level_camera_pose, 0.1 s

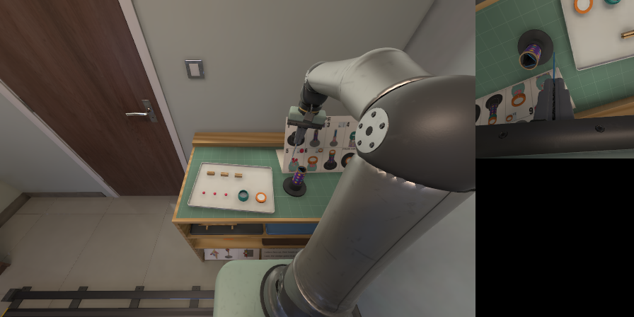R 227 384 465, 0 100 0, -96 0 28, 1. Camera 690, 0 72 69, 100 0 0
R557596366500600500404500528001

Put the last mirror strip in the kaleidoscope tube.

R565597365500600500410500544000
